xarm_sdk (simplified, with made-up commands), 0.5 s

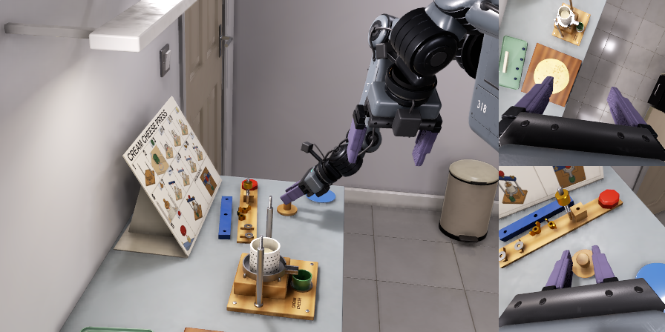R 364 -518 53, 64 -37 -68, -50 -86 0, 35. L 379 173 504, 1 -35 -94, -99 9 -4, 94. Base. Camera 729 1018 907, -14 -89 -44, -99 15 3
right.set_servo_cartesian([363.9, -518.5, 53.0, -179.8, -47.3, -30.3])
right.set_gripper_position(321)
left.set_servo_cartesian([378.6, 172.7, 503.8, -177.3, -20.5, -96.3])
left.set_gripper_position(850)
base.move(0.0, 0.0, 0.0)

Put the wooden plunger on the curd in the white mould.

right.set_servo_cartesian([365.3, -519.0, 45.9, -179.8, -47.3, -30.3])
right.set_gripper_position(167)
base.move(0.1, 0.0, 0.0)
